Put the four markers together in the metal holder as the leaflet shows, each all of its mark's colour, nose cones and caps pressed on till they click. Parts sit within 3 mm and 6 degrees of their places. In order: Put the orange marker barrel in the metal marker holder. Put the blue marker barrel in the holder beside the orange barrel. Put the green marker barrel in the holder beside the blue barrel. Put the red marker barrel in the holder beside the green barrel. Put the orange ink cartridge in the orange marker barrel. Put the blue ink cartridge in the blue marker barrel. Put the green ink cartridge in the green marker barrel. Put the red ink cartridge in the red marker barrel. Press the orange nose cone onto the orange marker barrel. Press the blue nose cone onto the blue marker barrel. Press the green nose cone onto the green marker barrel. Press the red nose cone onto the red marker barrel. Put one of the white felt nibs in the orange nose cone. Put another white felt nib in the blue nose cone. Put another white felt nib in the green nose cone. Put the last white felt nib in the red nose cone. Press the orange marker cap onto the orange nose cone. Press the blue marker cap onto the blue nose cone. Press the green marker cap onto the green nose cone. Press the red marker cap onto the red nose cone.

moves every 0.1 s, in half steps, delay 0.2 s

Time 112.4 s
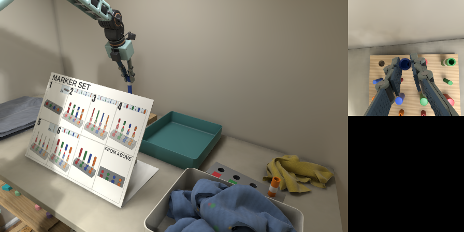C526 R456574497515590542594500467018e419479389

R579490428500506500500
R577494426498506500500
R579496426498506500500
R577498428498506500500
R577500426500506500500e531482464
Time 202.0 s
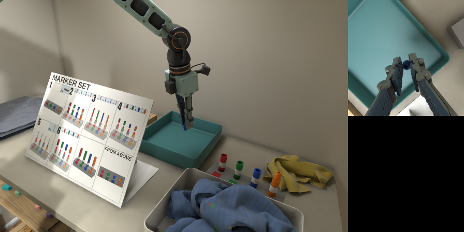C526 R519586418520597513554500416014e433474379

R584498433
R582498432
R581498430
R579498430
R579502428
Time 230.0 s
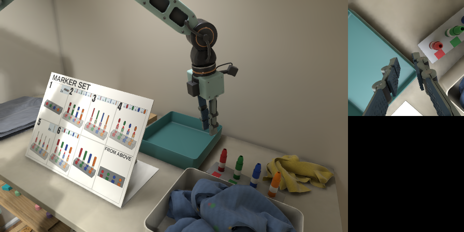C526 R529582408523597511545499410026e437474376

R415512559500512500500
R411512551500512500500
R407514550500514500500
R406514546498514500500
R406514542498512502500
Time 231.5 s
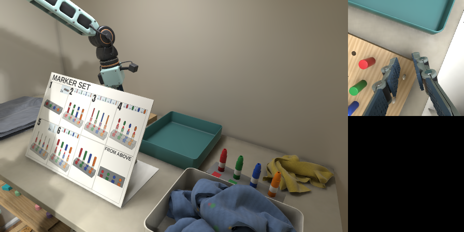C526 R455594446525597502508500400026e383481391

R487506506500500502500
hold
hold
R500500500500500500500
hold
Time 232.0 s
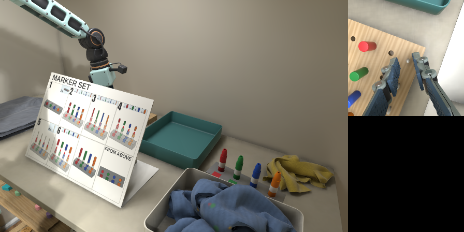C526 R449596448525597502506500400026e381482392

R500502500
R502516500
R502532500
R502542502
R500544502
R502536500
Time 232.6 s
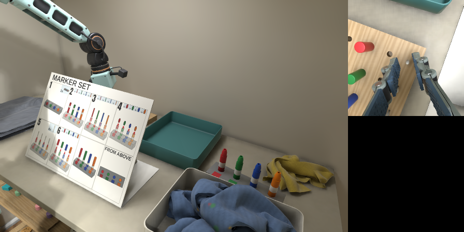C526 R449602448525597502506500400026e381485394

R500522500
hold
hold
R500500500
hold
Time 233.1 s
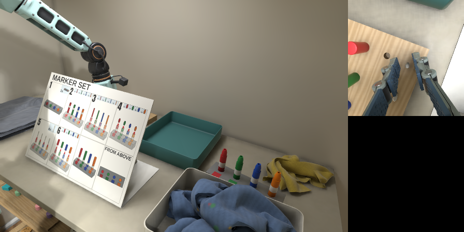C526 R450607448525597502506500400026e382488395

R500500500500500500480
hold
hold
hold
hold
hold
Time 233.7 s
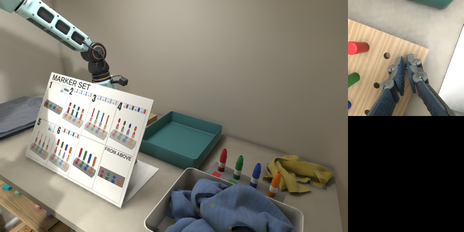C526 R450607448525597502506500400006e382488395

R500498500
R500486500
R500468500
R500444498
R506426497
R530426483500496500500
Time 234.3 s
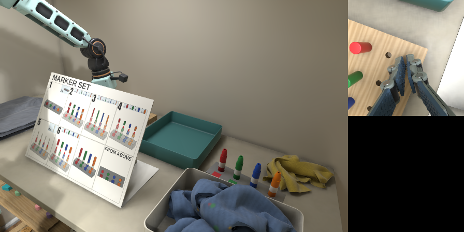C526 R449600448525597502506501400006e382484393

R560438470500494500500e527462479
R582456458498492500500
R590470455498492500500
R595478452500492500500
R593482450500492500500
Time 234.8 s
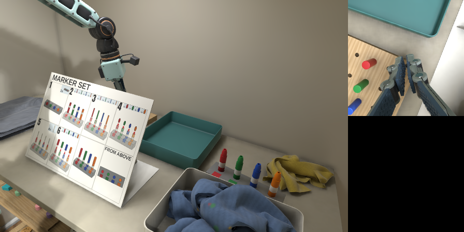C526 R466585440525597503512500401006e390474387

R593484450500492498500
R595484450500492498500
R595488448500490500500
R595488450500490500500e564494485
R595488448500492498500e562498485
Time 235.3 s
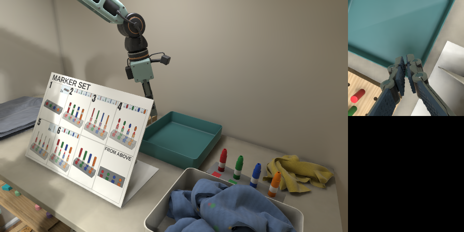C526 R491581426524597505520500402006e409469383

R590492446500492498500e564500483
R592490444502492500500e568502481
R592492442502492500500
R590492442500492498500
R591494440500492498500
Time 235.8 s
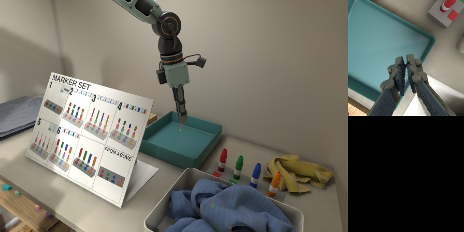C526 R517578410524597507528500404006e427469378

R589494438502492500500
R589494436502492500500
R586494435500490498500
R585496437500490498500
R587494437500492500500e566532469
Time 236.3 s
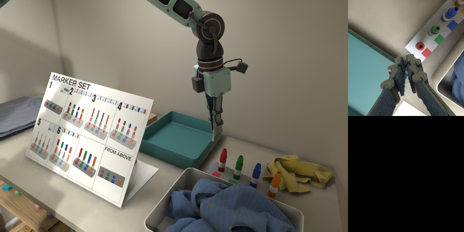C526 R541577393524597509536500407006e446473370

R588496434500492500500e567538466
R586498435502492498500e568540458
R582500435502492498500
R575500441500492498500
R565502451500492498500
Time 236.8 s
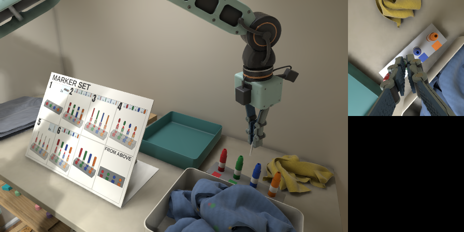C526 R564576375523597510543500410006e464484359

R547504466
R531504477
R515502491
hold
hold
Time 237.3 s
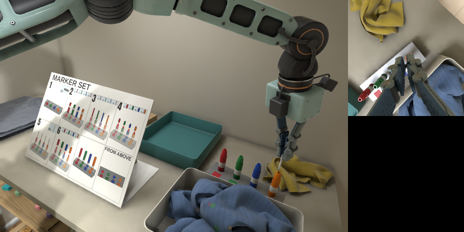C526 R576577367522597511546499411006e474493351

hold
R500502500502498500500
R500506498502498502500
R502508498502500502500
R502510500
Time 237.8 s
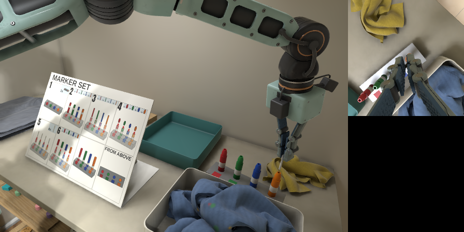C526 R576577367522597512547500411006e474493351

R500512502
R498512500
R500510500
R500510502
R500510500
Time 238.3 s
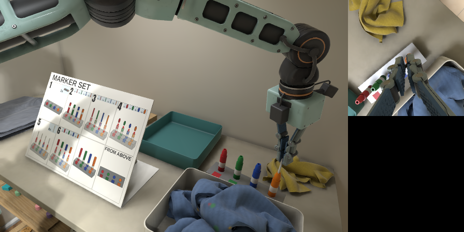C526 R576580367522597513546501411006e475494350

R500510500
R500510500
R500512500
R500510500
R500510500
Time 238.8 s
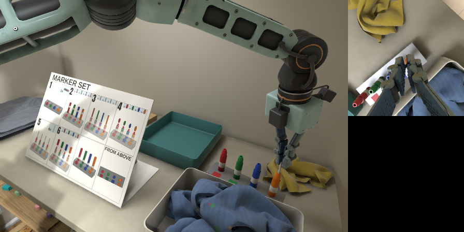C526 R576583367522597513546501411006e475495351

R500510502
R500510502
R500510500
R500510500
R500508500
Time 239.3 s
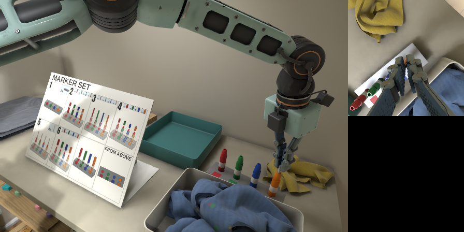C526 R576586367522597513546501411006e475496351

R500504500
hold
hold
R500500500500500500520
hold
hold
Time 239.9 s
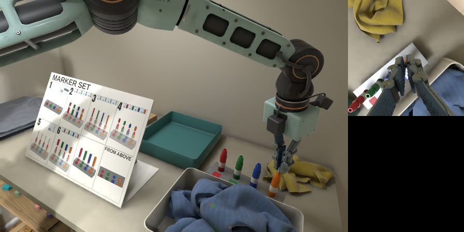C526 R576587367522597513546501411006e476497351

hold
hold
hold
R500494500
R500482500
R500462500
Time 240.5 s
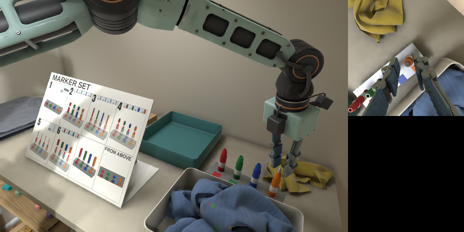C526 R576587367522597513546501411026e475497351

R498442500
R478442516500502500500
R444464544500504500500
R420486566500508500500e433440560
R412500569498508502500
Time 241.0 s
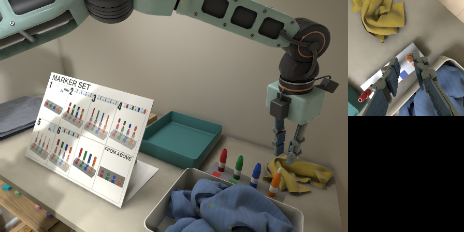C526 R573575369522597513545501411026e469487354

R416506565498508502500
R416508565498508500500
R412508567498508500500
R412510566500508502500
R411512564500508502500
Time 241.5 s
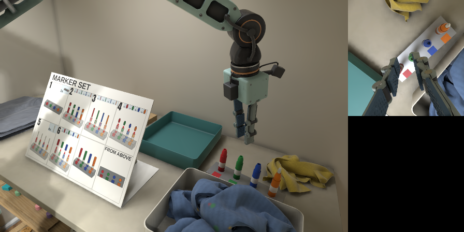C526 R549575388524597511539501408026e450475367

R409512562498508502500
R409514562498508502500e433488536
R410514558500508500500e433492534
R408514558500508500500
R406514556498508502500
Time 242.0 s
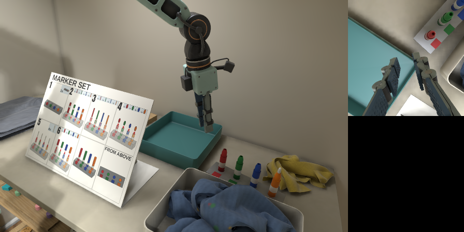C526 R527578404524597509532501405026e435470374

R406516556498508502500
R406516556500508500500
R406516554500508500500
R405516552498508502500
R405518552498508502500e433514523
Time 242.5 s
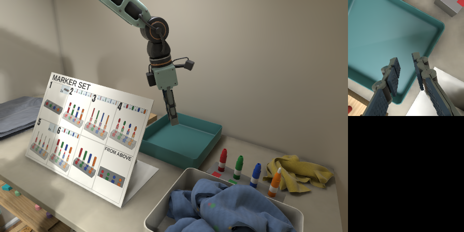C526 R499583421525597507524501403026e413469382

R407518552500506500500e431518522
R406518554500506500500
R403518553498508500500
R407518552498508500500
R405518552500508502500
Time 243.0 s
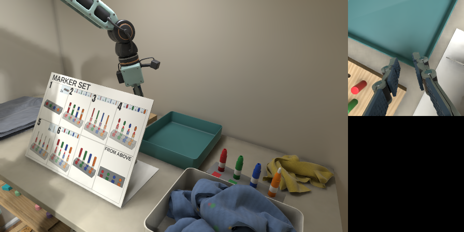C526 R473587436525597505517501401026e394474387

R405518552500508502500
R405520552500508500500
R411520549500508500500e445536511
R422518544500508500500e453534510
R441516532e467528508
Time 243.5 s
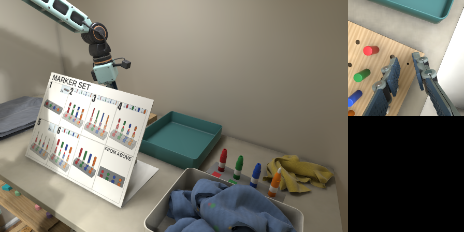C526 R447592450525597503509500400026e378482391

R461514521500502502500
R478510512
hold
hold
hold
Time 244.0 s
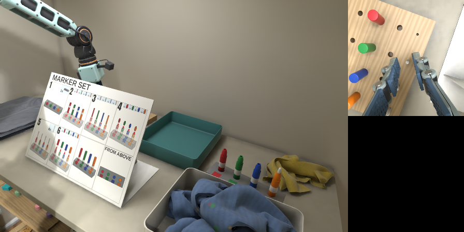C526 R435596457525597502505500400026e373487392

hold
R500516502
R502532502
R502544502
R502544502
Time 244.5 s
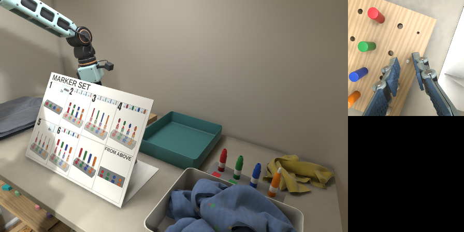C526 R435598457525597502506500400026e374488393

R500534500
R500520500
R500508500
hold
hold
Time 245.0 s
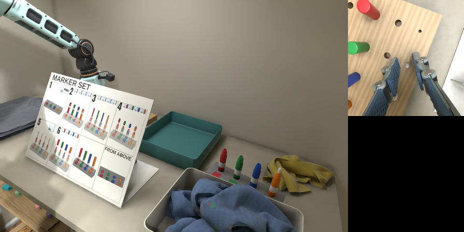C526 R435607457525597502506500400026e374492395

hold
R500500500500500500480
hold
hold
hold
hold
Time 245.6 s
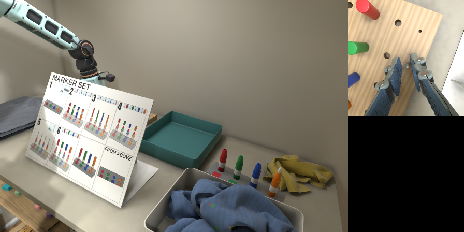C526 R435607457525597502506500400007e375492395

hold
R500492500
R500476500
R500454500
R500432500
R518428489500498500500
